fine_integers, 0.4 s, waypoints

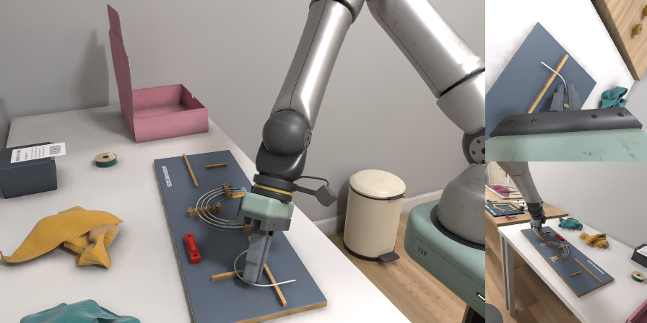R 467 -50 876, 41 33 -85, 66 53 53, 8. Camera 685 433 1329, -35 -83 -44, -92 39 -1
46653,-4960,87599,12171,25360,7226,794

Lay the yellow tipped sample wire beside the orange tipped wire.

46929,-4706,87046,12169,25346,7212,897
